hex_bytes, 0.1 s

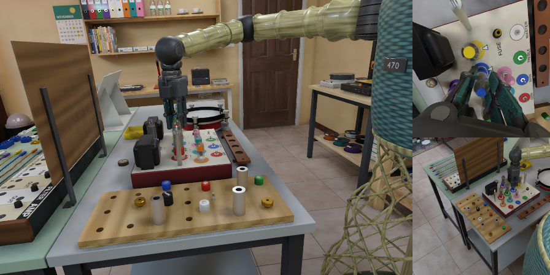R -113 233 827, 1 100 0, 91 0 -42, 26. Base. Camera 361, -2 33 94, 100 6 0

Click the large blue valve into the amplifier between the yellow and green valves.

7FC8018057FD7F47FFABF800800800
